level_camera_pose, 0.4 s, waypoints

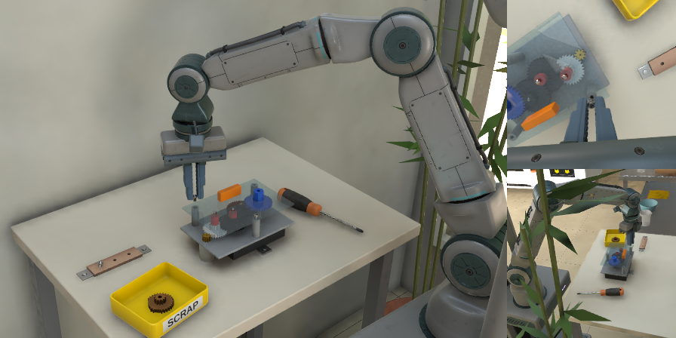R -93 653 1070, 1 100 0, -97 1 -24, 8. Camera 1617, 1 49 87, 100 -2 0
R477663518501600500403501476008

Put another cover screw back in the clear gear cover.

R477664518501600500403501476000
